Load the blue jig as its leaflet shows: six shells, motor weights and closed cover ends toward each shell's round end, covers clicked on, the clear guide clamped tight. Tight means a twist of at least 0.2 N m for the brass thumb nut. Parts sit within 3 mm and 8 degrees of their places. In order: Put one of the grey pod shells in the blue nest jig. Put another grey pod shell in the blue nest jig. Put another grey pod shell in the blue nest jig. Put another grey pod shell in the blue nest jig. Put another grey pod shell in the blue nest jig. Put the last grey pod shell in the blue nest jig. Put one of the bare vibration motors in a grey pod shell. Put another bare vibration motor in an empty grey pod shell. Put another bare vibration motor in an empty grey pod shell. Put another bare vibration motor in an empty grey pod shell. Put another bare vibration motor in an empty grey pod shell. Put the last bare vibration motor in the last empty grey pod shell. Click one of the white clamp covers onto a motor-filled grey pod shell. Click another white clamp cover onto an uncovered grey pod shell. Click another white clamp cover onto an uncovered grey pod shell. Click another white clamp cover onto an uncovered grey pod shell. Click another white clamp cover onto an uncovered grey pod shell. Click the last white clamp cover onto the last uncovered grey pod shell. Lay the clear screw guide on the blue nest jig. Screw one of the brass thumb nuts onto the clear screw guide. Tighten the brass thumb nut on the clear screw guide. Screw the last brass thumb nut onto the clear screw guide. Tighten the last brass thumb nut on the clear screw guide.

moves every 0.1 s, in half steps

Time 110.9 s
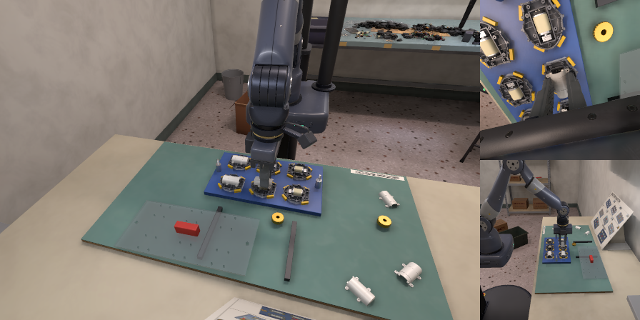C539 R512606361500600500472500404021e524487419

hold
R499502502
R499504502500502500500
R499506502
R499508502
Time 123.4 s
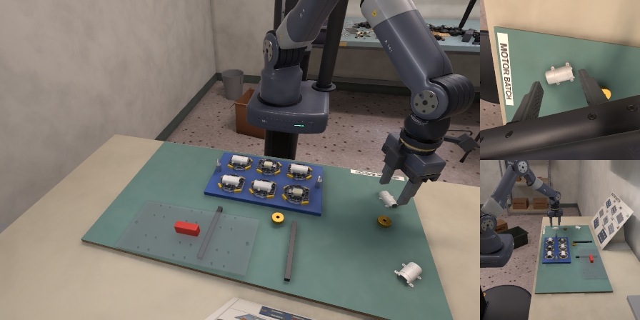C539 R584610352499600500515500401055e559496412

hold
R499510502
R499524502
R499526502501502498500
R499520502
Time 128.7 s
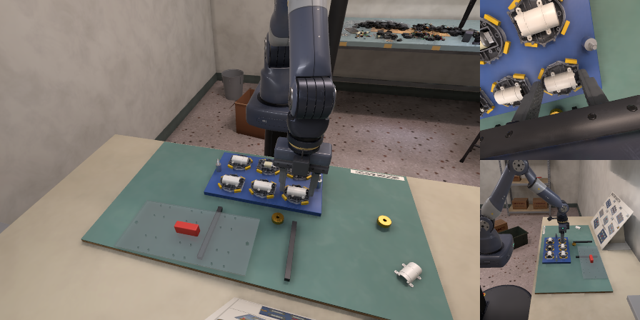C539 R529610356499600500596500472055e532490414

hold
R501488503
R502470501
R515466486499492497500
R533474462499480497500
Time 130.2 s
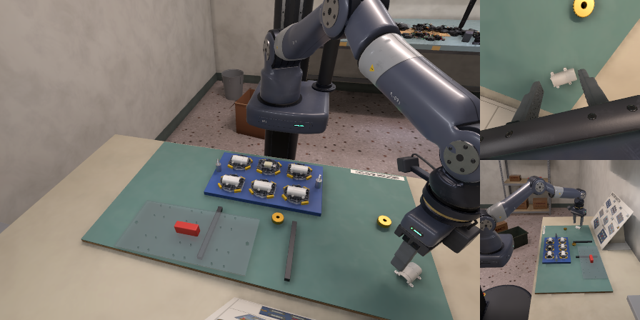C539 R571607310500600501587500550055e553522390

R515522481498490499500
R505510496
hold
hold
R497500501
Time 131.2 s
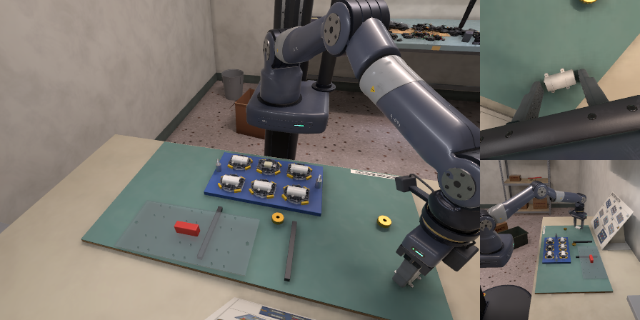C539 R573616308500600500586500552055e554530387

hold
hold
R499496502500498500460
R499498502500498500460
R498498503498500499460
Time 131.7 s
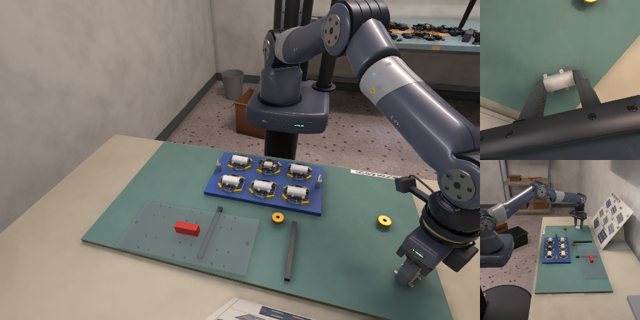C539 R573616308500600500585500553042e555530387

R498498503498500499460
R499496502500500500490
R499488502500502500490
R493476508500502500490
R477460528500508500500
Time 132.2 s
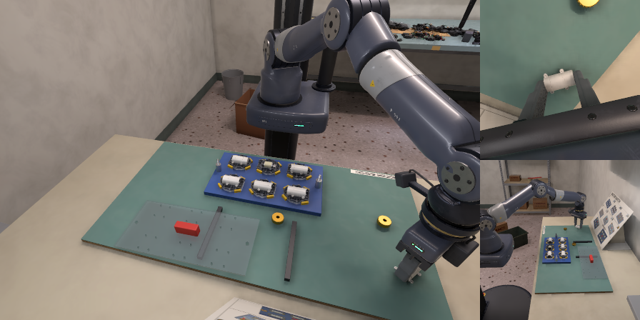C539 R572612310500600500586500551042e554527388

R459452552500516500500
R440448576500524500500
R429450593500530500500
R422460601502532501500
R422476601502532501500
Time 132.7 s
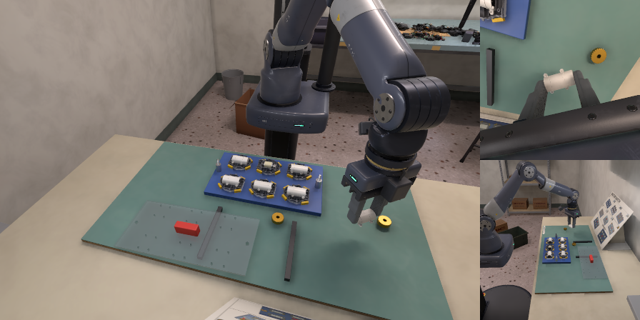C539 R556601330500600499595500531042e545500403

R423488599502532501500
R421496602503532499500
R422500601503532499500
R421500598500532500500
R420502600502532501500
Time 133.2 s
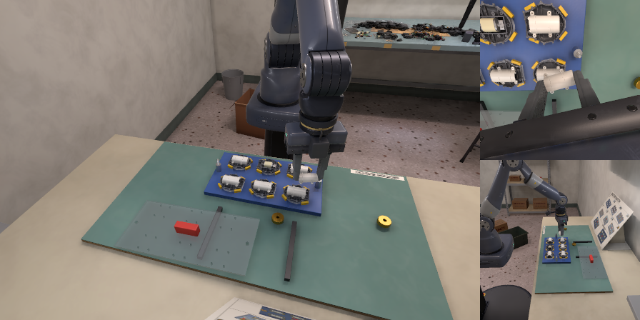C539 R533600359501600499600499497042e535485421

R424508597502532501500
R427522592502530501500
R433532586502528501500
R453528558499520502500
R474518534499510502500
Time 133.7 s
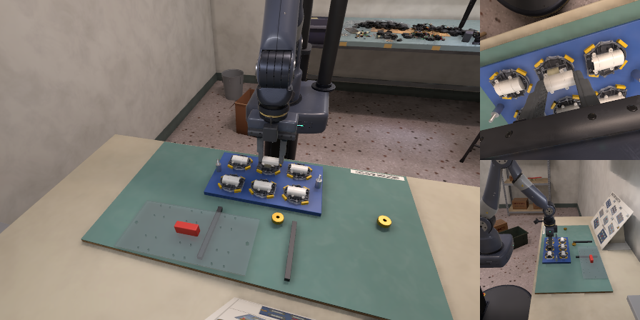C539 R516606380500600499596499473042e527480431

R489508515502504501500
hold
hold
hold
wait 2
R500502500
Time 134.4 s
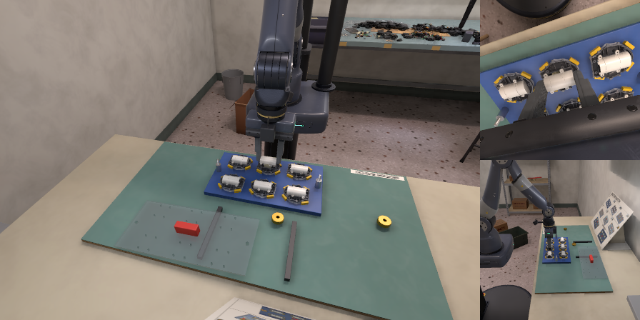C539 R516607381500600500596500472042e526480430

hold
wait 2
R500500500
R500502500
R500504500
R500506500
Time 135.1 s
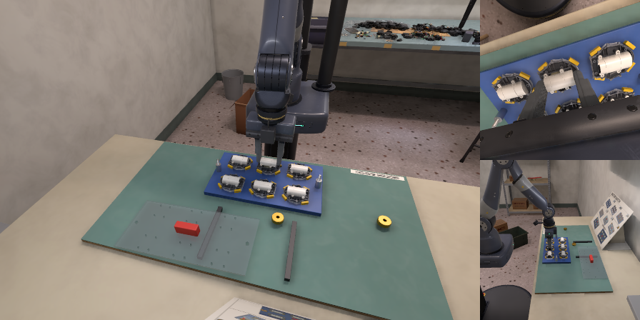C539 R516608381500600500596500473042e526480429

R500508500
R499510502
R499510502
R499508502
R499512502
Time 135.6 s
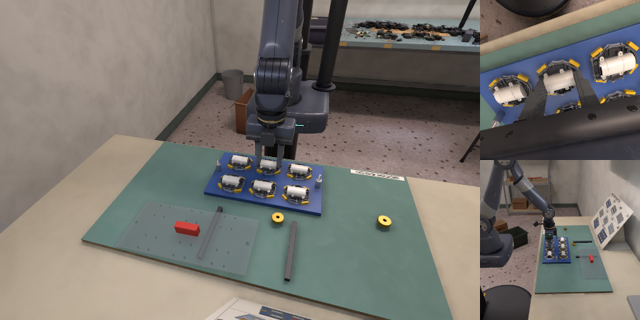C539 R516610381500600500596500473042e526481428

R499516502
R499518502
R500500500
hold
hold
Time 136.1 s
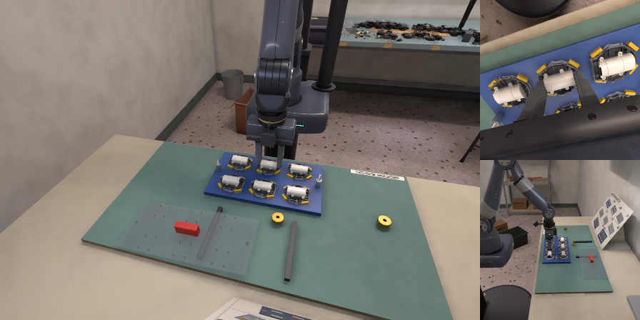C539 R516610381500600500596500472042e526481428

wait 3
R499500502500500500510
R499500502500500500509
hold
R499500502
R499494502
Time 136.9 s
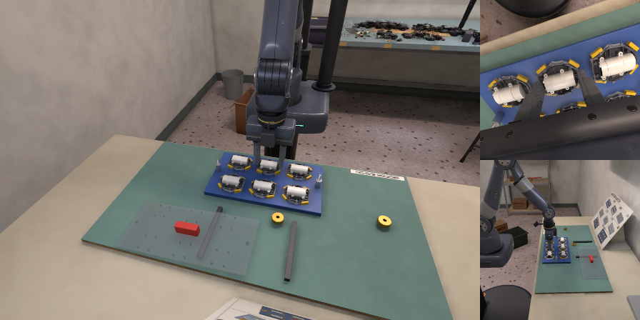C539 R516610381500600500596500472051e526481428

R499478502
R497468498500498500500
R489474491500490500500
R476486477500478500500
R453496453500456500500
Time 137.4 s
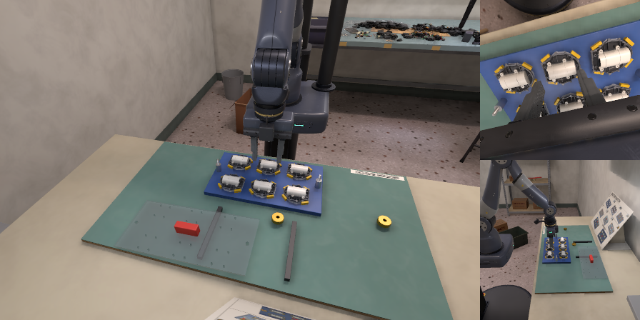C539 R513605378500600500598500481051e525480430

R434500430497438501500
R422500419497428501500
R419498417500424500500
R415500415499420502500
R417500416499422502500
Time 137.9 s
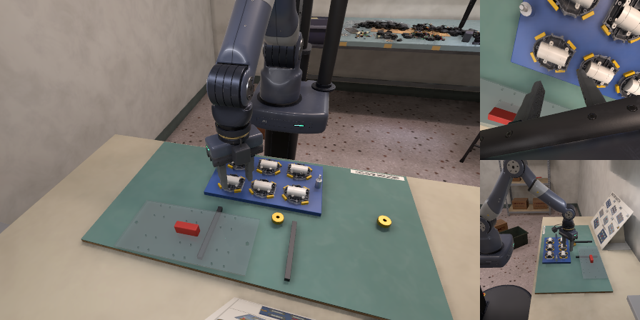C539 R492605357501600500589499546051e515490417

R417498416499420502500
R417500416497422501500
R423500421497426501500
R433502432499436502500
R453510453499456502500
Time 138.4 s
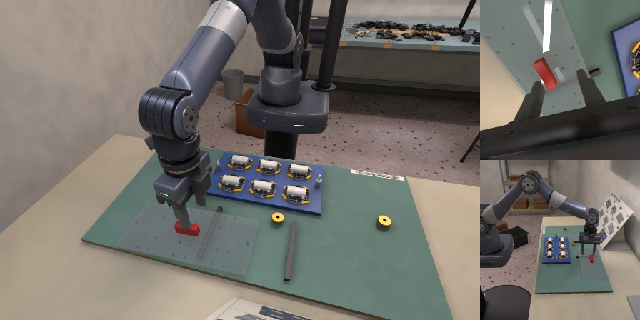C539 R471605335501600501538499593051e503508403

R477516475497476501500
R492510491
hold
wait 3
R501498503
hold
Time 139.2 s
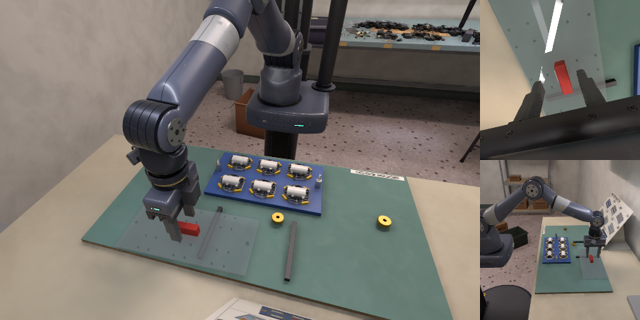C539 R468607331500600500528500596051e501513401

hold
R505508507500500500481
R507520511
R505522507
R501518503
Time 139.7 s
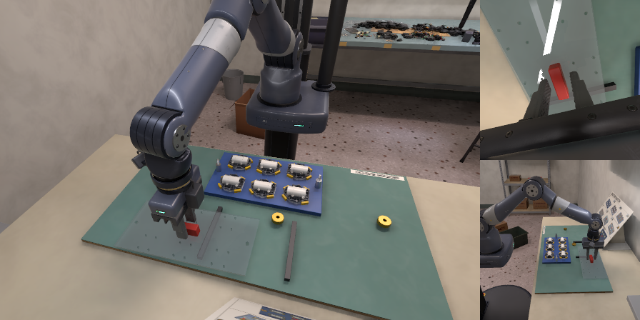C539 R469611333500600500528500596032e501513400

R502510501
hold
hold
hold
R499498502500500500468
hold
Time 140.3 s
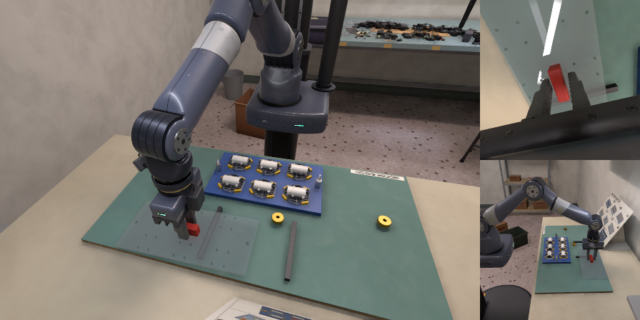C539 R469612333500600500528500596022e501513400

hold
hold
hold
hold
R502494504
R510478510
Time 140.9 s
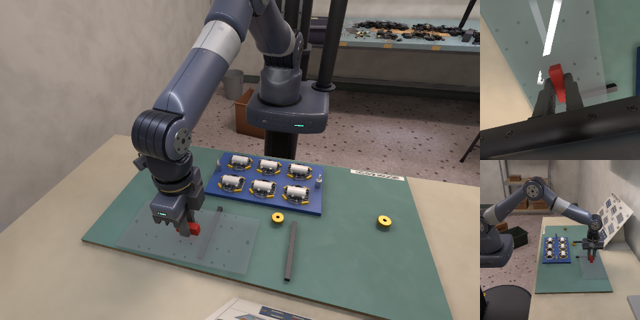C539 R469612333500600500528500596015e501513400

R523458520499500502500
R549438544501500503500
R575428566
R591448579501500503500
R597478585
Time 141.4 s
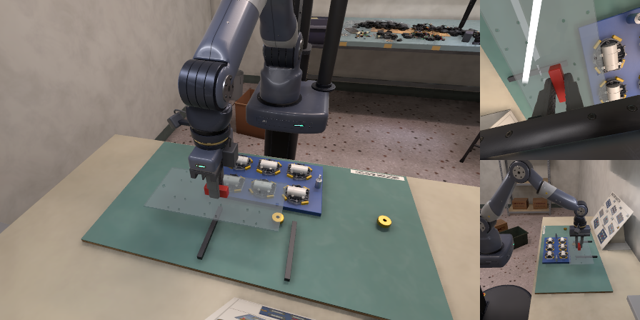C539 R487598348498600500528501596015e512494413

R597496585502500501500
R595498584501500503500
R591498582502500504500
R584498575
R557506553
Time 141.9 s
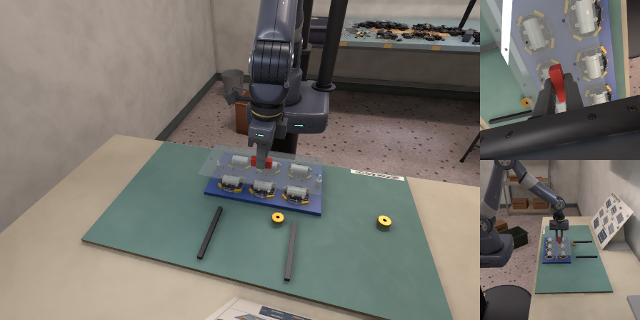C539 R510598367495600500528501596015e526481428

R532512529
R514508512
hold
hold
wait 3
R497500501
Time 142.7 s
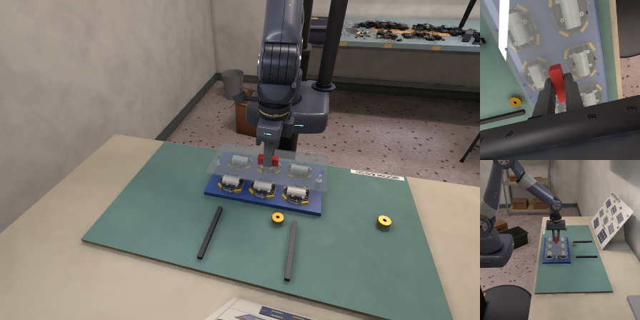C539 R514600371496600501528500596015e527481429

hold
hold
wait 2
R497498501502500501500
R495500501
R497502501
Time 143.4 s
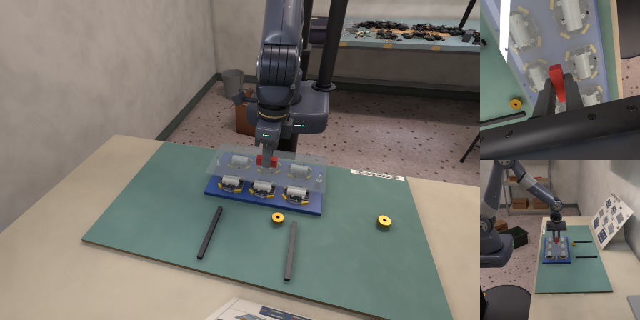C539 R513600371495600502528500596015e527481428

R499502502
R499504502
R499504502
R499506502
R500506500
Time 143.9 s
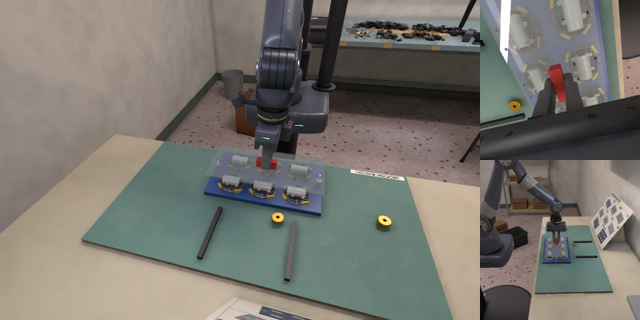C539 R513602371495600502528500596015e527482427

R499508502
R501508503
R501508503
R500508500
R499508502
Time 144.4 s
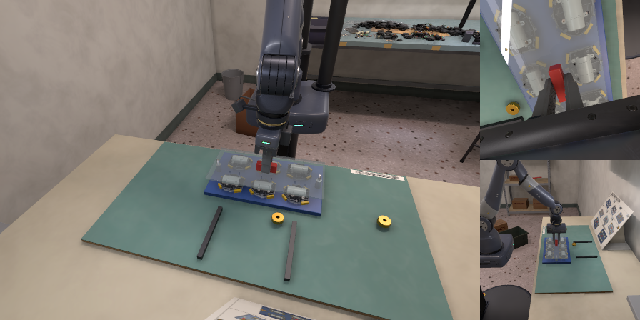C539 R513605371495600502528500596015e526483425

R499508502
R499508502
R499512502
R500498500
R499498502
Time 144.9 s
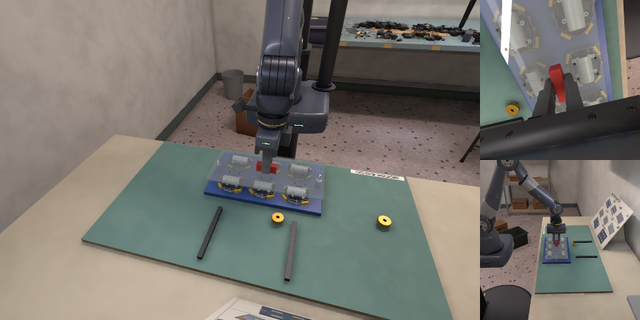C539 R513605371495600502528500596015e526483425

hold
hold
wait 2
R500498500500500500524
R499500502
R499500502
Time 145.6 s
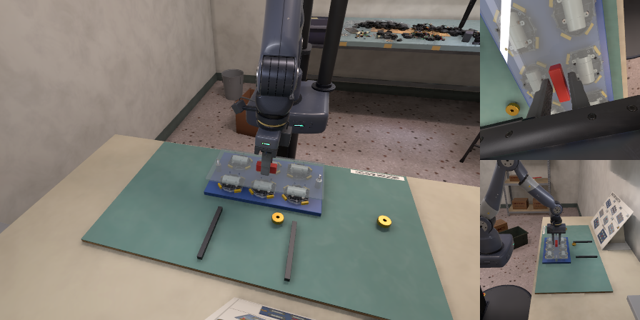C539 R513605371495600502528500596030e526483425

hold
hold
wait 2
R500486500
R500468500500498500500
R503456483500486500500
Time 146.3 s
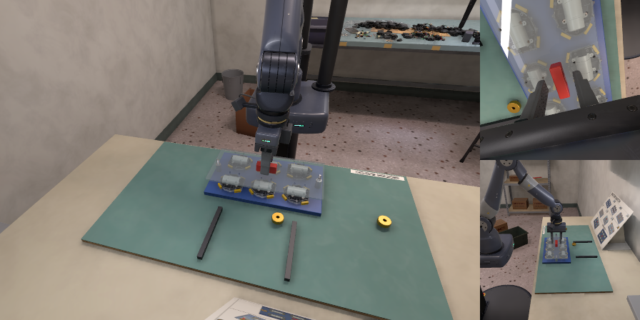C539 R513602371495600502527500596039e527482427

R505450459499468497500
R506466432499450497500
R507494414499436497500
R510530406500430496500
R510560409499432495500
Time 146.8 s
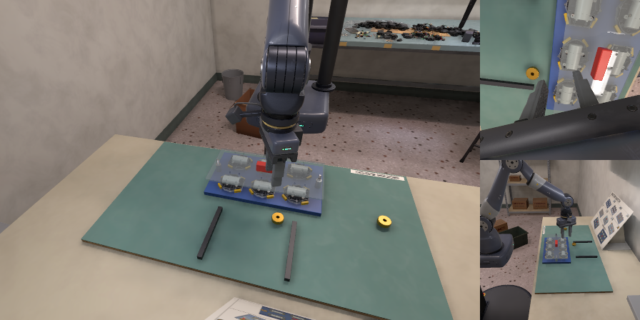C539 R515598352497600500479499598039e527487418

R508566426499446495500
R504552456499466497500
R502528480498484499500
R500508496
R499500502
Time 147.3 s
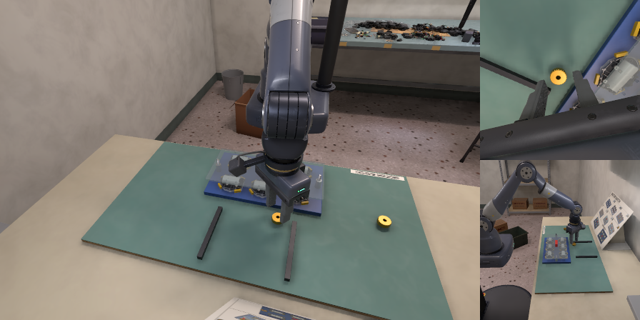C539 R516609340500600500451500587039e526497406

R499500502500500500500
hold
hold
R499504502
R497516501
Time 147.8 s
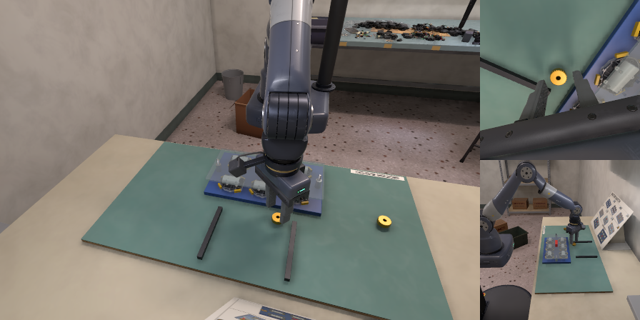C539 R516610340500600500451500587039e526498405

R497522501
R499520502
R499514502
hold
hold
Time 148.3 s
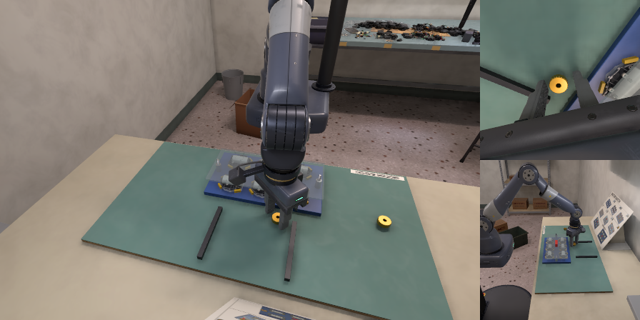C539 R516615340500600500451500587039e525500403

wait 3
R501498503
hold
hold
R498498503500500500460
hold
R499498502
hold
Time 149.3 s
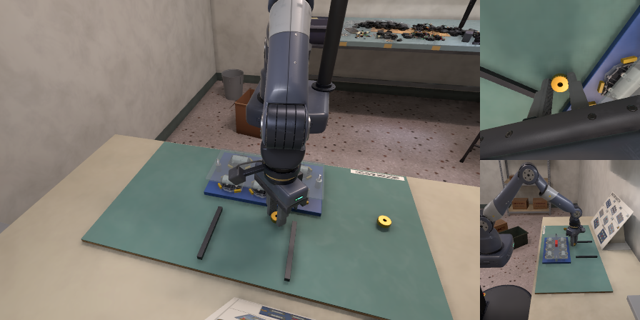C539 R516615340500600500451500587024e525500403

hold
R501486503
R502468504498498499500
R516444516498484499500
R538424533500466500500
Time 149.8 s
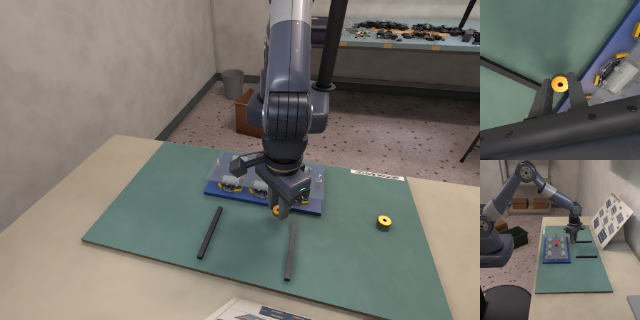C539 R518608341500600500447501585023e526496407

R561434551500448500500
R578464565500432500500
R586484572500424500500
R582494570500426500500
R564502557500440500500
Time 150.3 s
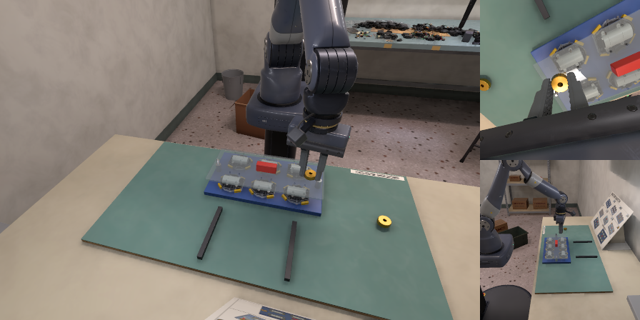C539 R538598358500600499407500538023e536484422

R539510536500464500500
R519510515501484498500
R506506506
hold
R497498501500500500500
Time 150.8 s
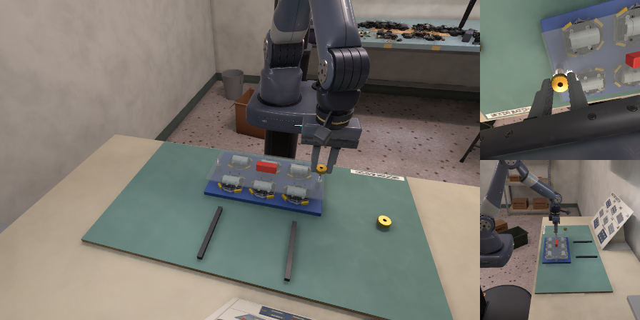C539 R544600363500600500402500521023e539483424

hold
R498498499
R499498497
R499498497
R498500499
R497502501
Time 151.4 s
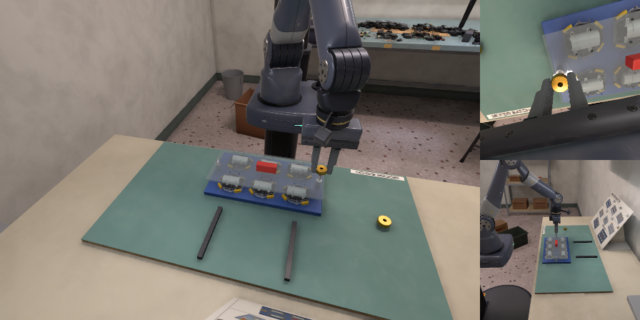C539 R544600362500600500402500521023e539483423

R499504502
R499506502
R500506500
R499506502
R499508502
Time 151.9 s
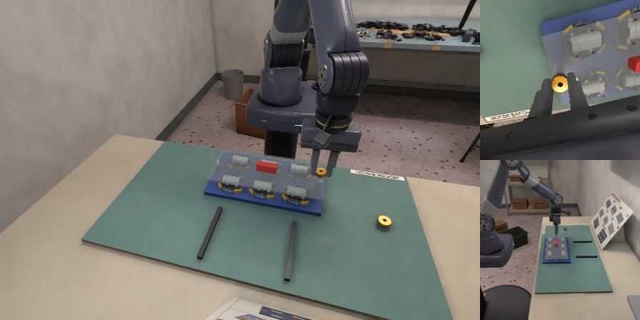C539 R544602362500600500402500521023e539484422

R499508502
R499508502
R499508502
R499498502
hold
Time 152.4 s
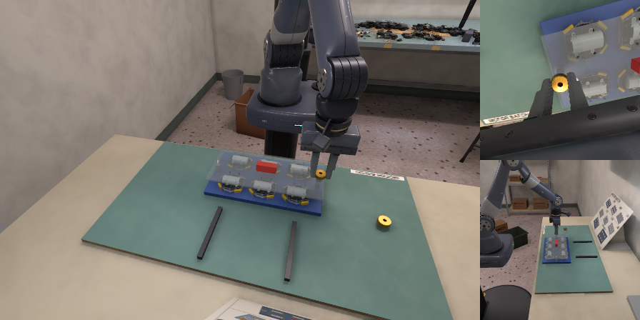C539 R544604362500600500402500521023e539485421

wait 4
R497498501500504500500
R497498501500522500500
R497500501500548500500
R497500501500578500500
R497500501500600500500
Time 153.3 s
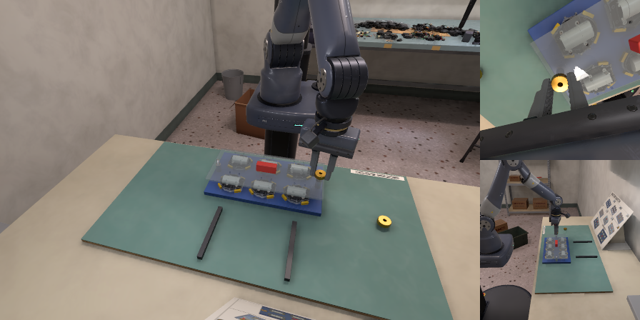C539 R544604362500600500416500554023e539485421

R499500502500608500500
R500500500500610500500
R500500500501610498500
R500500500501612498500
R500500500500610500500
